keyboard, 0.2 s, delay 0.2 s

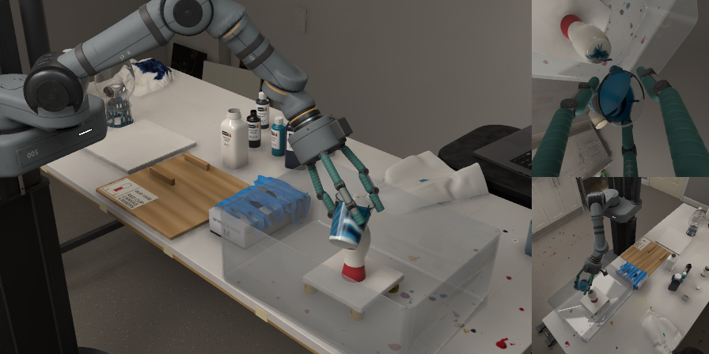R 179 687 1102, 48 74 -48, 83 -21 51, 76. Base. Camera 904, 0 48 88, 100 0 0

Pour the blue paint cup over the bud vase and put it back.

> k1 j1 x2
